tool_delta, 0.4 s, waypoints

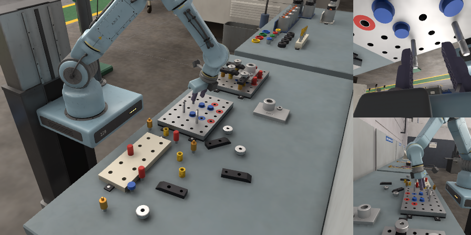R 101 575 1022, -20 95 24, -76 0 -65, 37. Base. Camera 667, 0 56 83, 100 0 0

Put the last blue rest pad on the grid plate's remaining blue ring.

R548634479499517491500 B500500500
